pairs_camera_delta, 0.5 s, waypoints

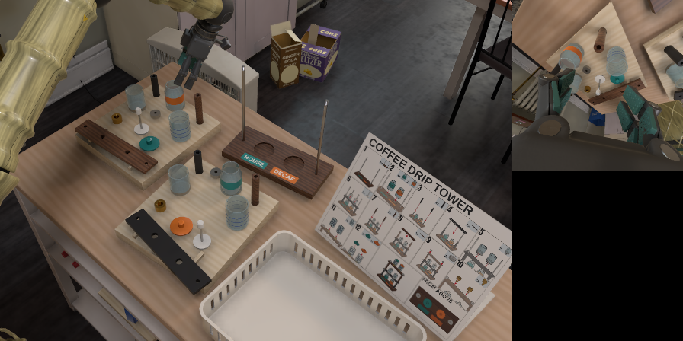R -200 -277 1572, -43 60 67, -2 74 -67, 82. Base. Camera 2089, 2 -67 -75

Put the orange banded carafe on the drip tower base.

position x=-3 y=-10 z=+93 rotation rx=+1.1 ry=+5.5 rz=+13.8 | base forward=+0 left=+0 turn_left=+0.0
